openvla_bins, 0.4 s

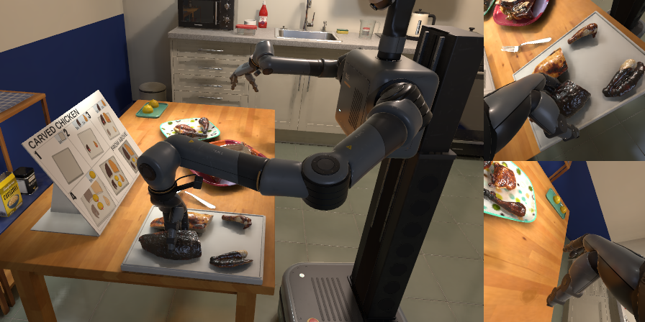R 13 -334 1644, 12 62 77, -92 -22 32, 95, tips 17 -9 123, 29 103 125, 6 103 125, -18 102 121. L -160 199 885, 0 100 -1, -5 -1 -100, 75, tips 17 -1 123, 28 -93 124, 6 -92 124, -17 -93 121. Base. Camera 1411, 5 -88 -48

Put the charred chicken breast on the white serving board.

128 128 128 128 128 128 253 128 128 128 128 128 128 128 128 128 128 128 128 128 130 133 169 131 127 207 128 128 128 128 129 129 128 127 129 128 129 128 128 128 128
